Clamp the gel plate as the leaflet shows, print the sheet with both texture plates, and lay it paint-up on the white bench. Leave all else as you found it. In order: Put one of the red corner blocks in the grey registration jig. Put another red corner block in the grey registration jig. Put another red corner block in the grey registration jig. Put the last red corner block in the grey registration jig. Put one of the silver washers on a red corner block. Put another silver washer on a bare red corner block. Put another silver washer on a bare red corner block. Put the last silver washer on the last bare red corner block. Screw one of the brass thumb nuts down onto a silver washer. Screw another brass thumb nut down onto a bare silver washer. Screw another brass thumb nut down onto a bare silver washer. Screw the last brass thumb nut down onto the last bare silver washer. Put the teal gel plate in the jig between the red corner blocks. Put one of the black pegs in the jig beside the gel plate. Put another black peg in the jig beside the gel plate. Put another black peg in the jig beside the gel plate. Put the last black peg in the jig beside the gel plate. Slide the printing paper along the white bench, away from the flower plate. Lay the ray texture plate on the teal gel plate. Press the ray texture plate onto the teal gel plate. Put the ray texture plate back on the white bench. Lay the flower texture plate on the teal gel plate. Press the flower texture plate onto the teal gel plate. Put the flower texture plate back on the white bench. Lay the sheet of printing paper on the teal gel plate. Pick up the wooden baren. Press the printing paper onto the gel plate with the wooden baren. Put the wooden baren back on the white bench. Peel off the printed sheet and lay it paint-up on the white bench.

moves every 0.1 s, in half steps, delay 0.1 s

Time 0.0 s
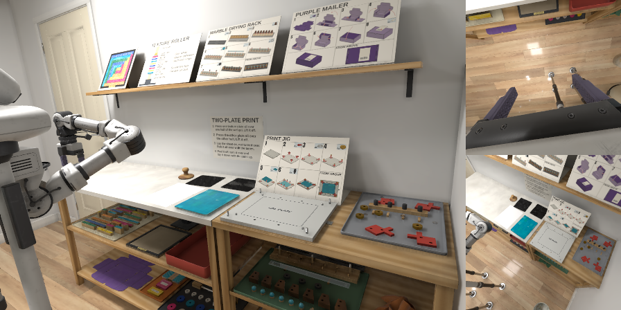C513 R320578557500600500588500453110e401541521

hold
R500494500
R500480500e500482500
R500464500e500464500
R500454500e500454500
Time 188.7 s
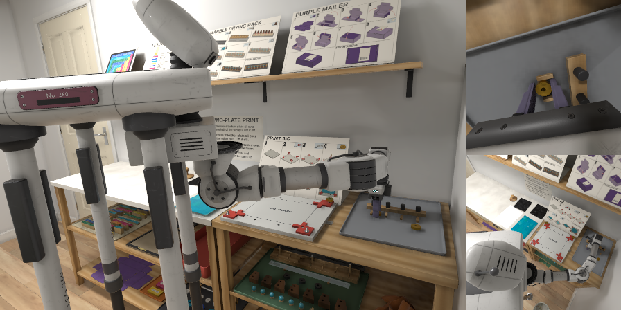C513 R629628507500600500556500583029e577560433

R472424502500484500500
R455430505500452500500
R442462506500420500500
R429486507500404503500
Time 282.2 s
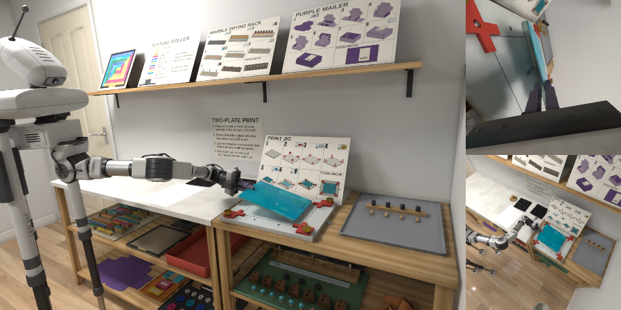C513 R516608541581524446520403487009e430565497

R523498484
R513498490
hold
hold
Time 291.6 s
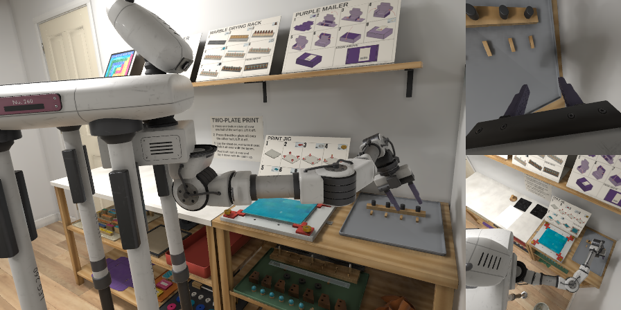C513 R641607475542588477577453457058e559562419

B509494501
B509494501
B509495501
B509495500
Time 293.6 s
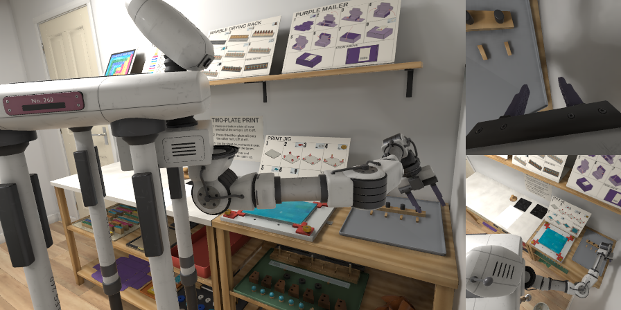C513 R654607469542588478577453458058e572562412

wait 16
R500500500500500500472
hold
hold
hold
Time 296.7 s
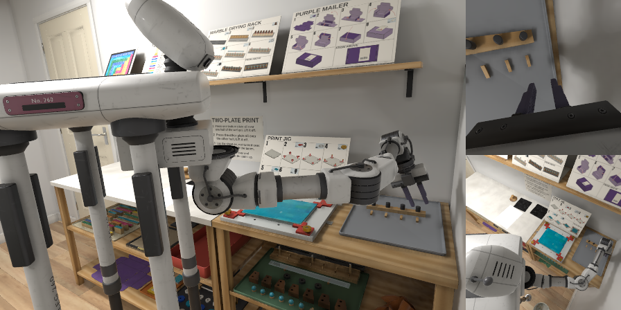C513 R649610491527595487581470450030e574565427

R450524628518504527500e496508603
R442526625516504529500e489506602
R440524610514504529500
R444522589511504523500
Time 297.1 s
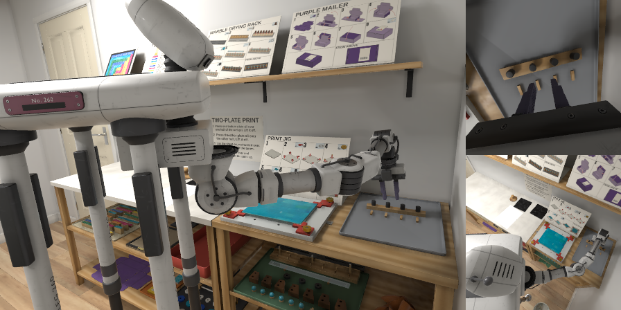C513 R637615516506600497583494445030e572567449

R459516561508502517500
R475508532504500510500
hold
R499500501
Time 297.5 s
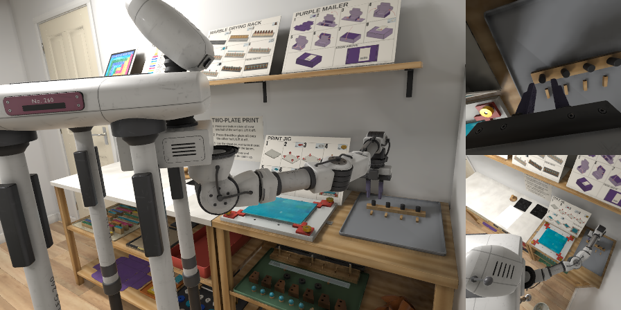C513 R632616522500600500583500444030e570568457

hold
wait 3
R501500499
hold
hold
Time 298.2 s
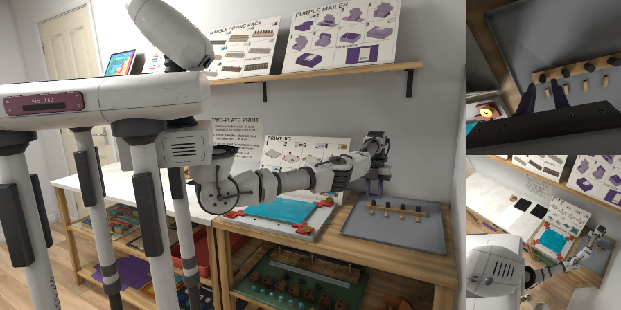C513 R633616522500600500583500444030e570568456

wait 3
R500520503
R501536504e497510506
R501536504
R500522503
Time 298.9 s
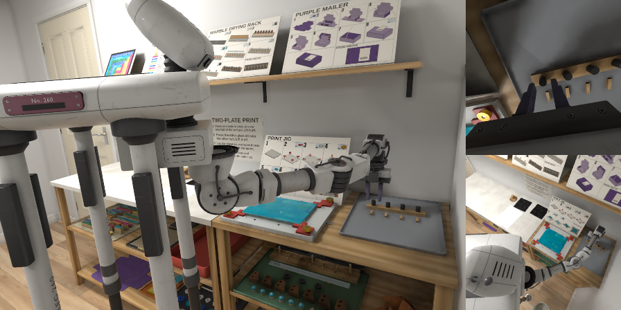C513 R633621522500600500583500444030e570569457

R500514500
R501504499
hold
R500500500500500500470
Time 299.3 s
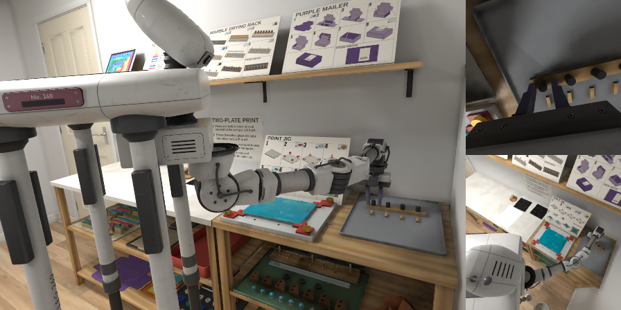C513 R633623522500600500583500444030e570570457

R500500500
hold
hold
hold
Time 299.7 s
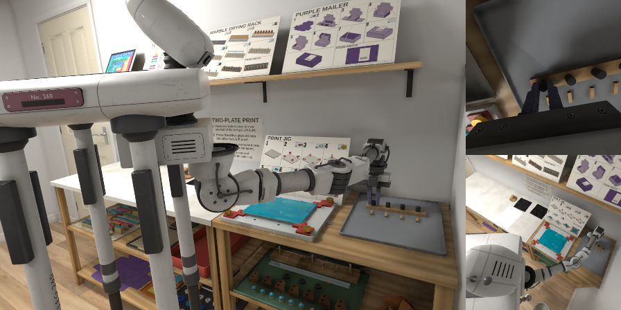C513 R633623522500600500583500444015e570570457

hold
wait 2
R500474500
R496450498
R470442492
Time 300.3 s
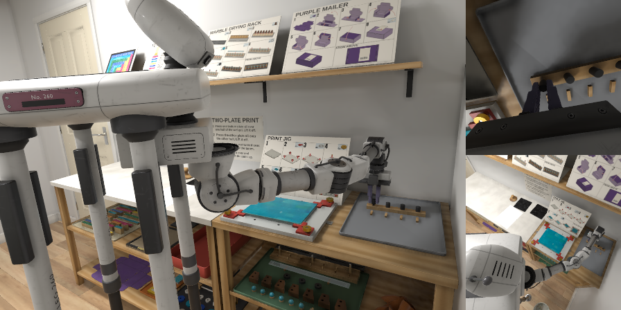C513 R632617522500600500583500444014e570568457

R439452486501500501500
R416470475e518514408
R402488472501500501500e511524407
R395498471e506524420
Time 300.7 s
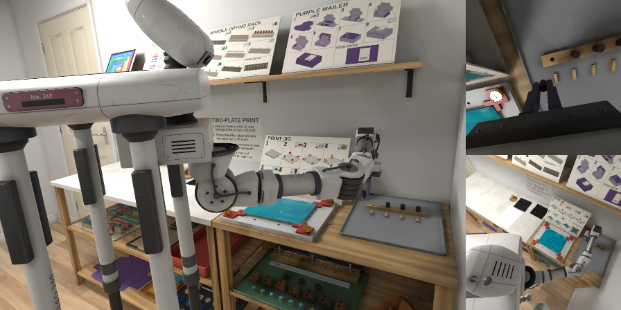C513 R616611518501600500583499445014e574571439

R393500472e503506428
R393500472e502484432
R393500472e500480442
R393500472e497494448
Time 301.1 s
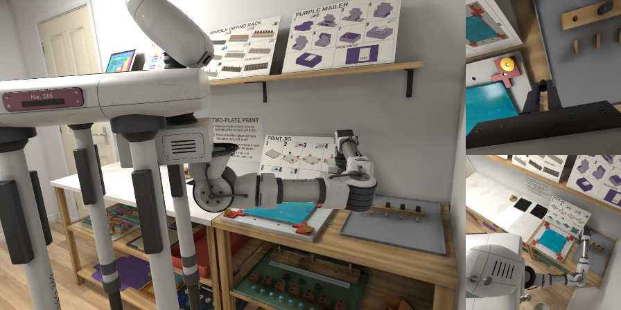C513 R591611511501600500583499445014e574569424

R393500472e497486453
R393500472500500503500e497474459
R393500469e495484463
R393500469e495502472
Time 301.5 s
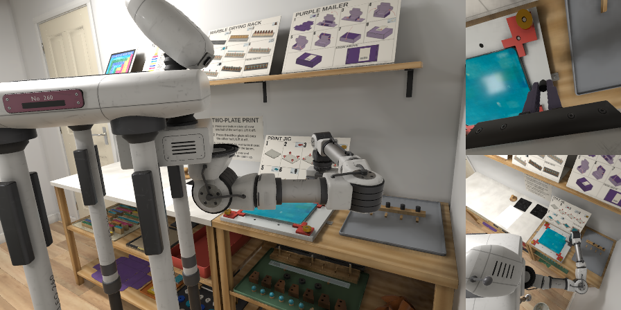C513 R572611505501600500583499445014e573566415

R393500472e496506484
R395500474e499504487
R393502472e499504496
R393506472500500503500e500506500
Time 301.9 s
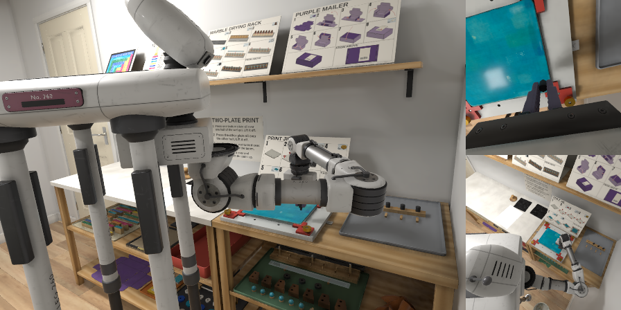C513 R547611498501600500583499445014e573567412

R399512475
R424530481
R454540489
R478532494
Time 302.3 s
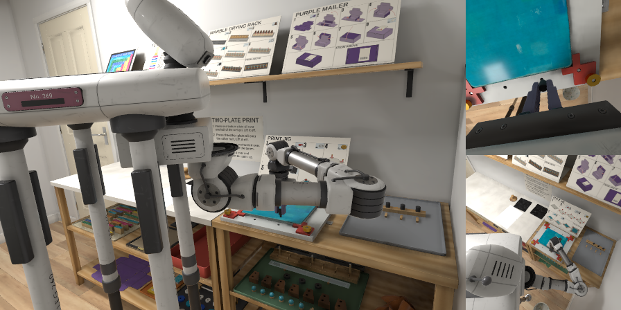C513 R533617495500600500583500445014e573570414

hold
hold
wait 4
R503502500
R504504502
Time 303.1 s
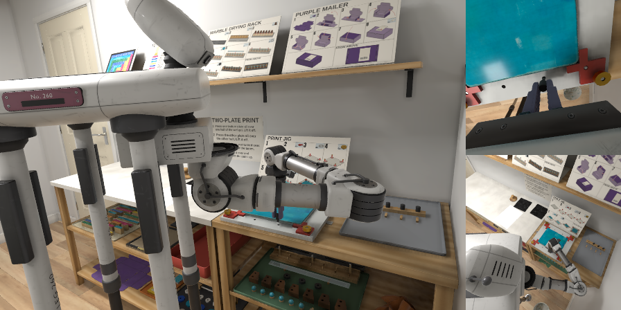C513 R533619494500600500583500445014e572571414

R503508500
R500514500
R500518500
R500520500
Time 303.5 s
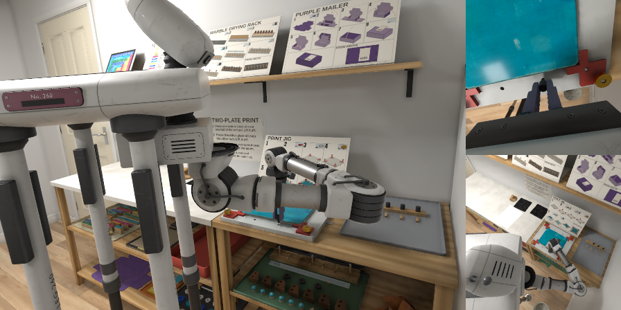C513 R533621494500600500583500445014e572573413

R500520500
R500524500
hold
R500506500500498500500
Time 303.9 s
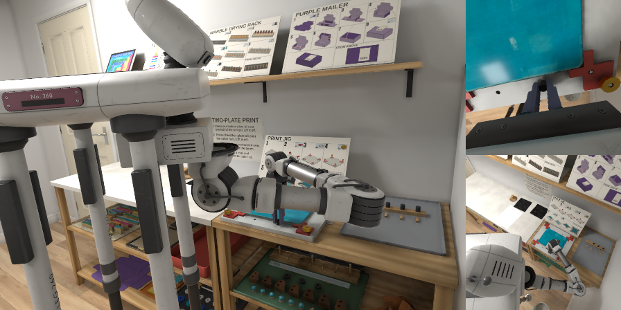C513 R533625494500600500583500445014e572574413

hold
hold
R500506500500500500514
hold
hold
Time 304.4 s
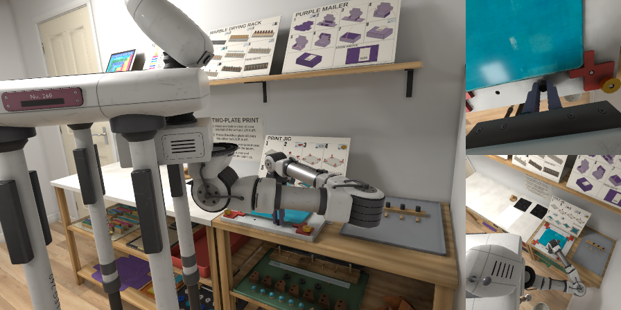C513 R533625494500600500584500445014e572574413

hold
hold
hold
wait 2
R500476500
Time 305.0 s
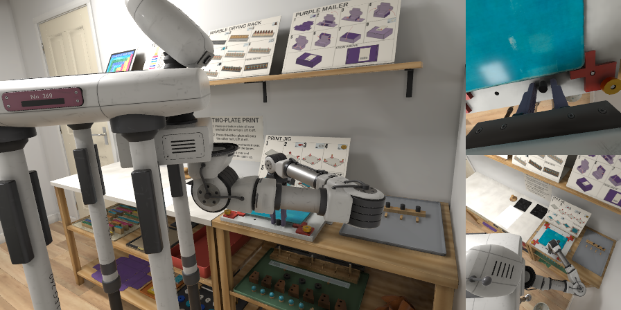C513 R533625494500600500584500445028e572575413

R507452499e503470503
R530436499500502500500e503462486
R558436500500504500500e499466476
R586460506501506499500e495480477
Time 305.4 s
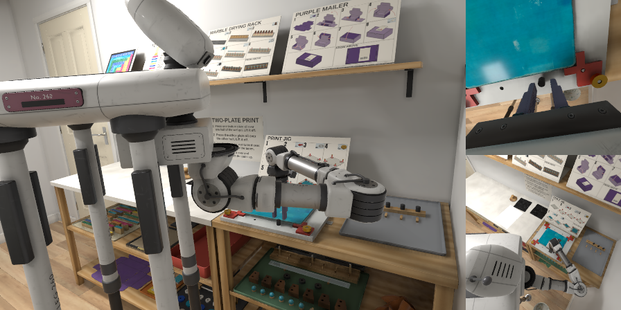C513 R539613494500600500583500444028e572568411

R604486517501508499500e496492482
R611500521501508499500e497500491
R611502521503508497500e499498496
R611502521503508497500
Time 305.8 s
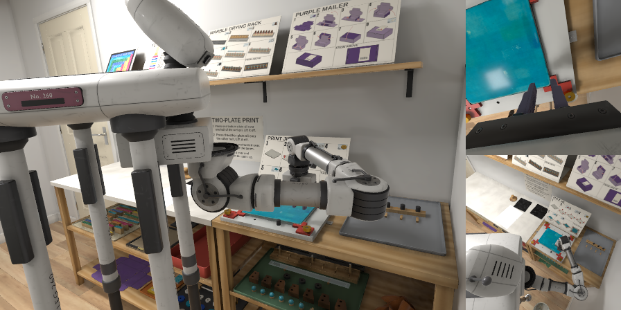C513 R562611498501600502580500439028e572567408

R611502521502508496500
R611502521502508496500
R611500521503508497500e506492527
R613500522503508497500e506490527
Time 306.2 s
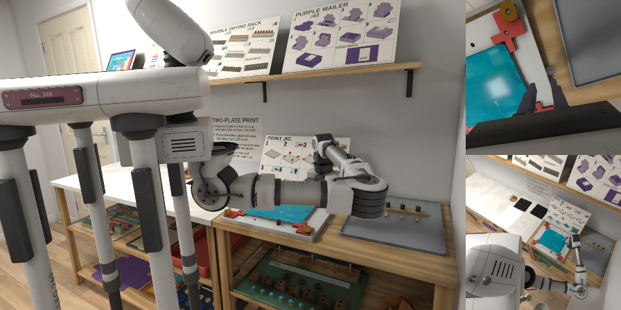C513 R585611503502600503576501435028e572567412

R613502522502508496500e506494536
R611502521502508496500e506494541
R611502521502510496500e506488547
R611504521502510496500
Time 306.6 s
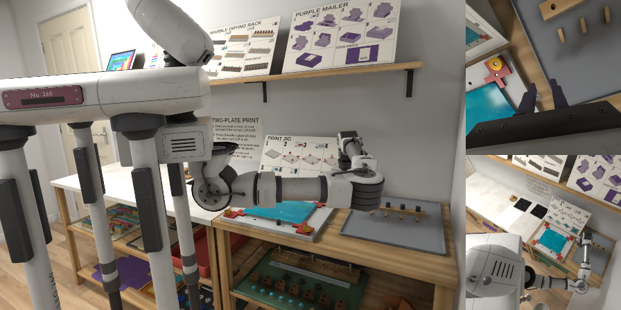C513 R606611507503600504572501431028e574565421

R613502522502508496500
R613502522502508496500
R608504524502508496500
R596514525
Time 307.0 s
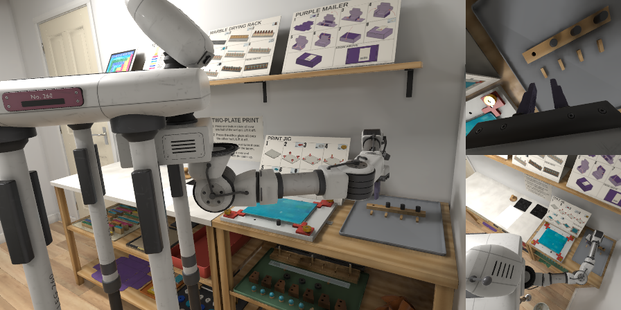C513 R633611512505600505567501426028e574563438

R577522523500502497500
R544518514500502497500
hold
hold
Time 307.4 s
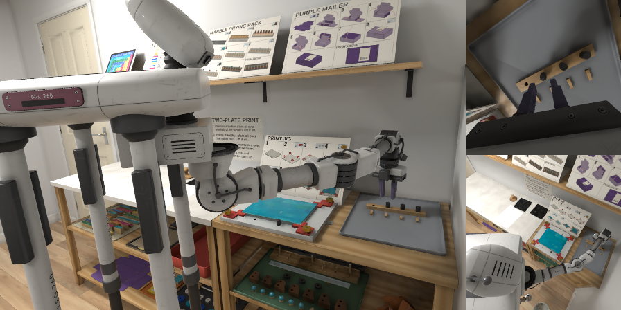C513 R643614515506600506566501425028e572563452

R501500501
hold
hold
hold
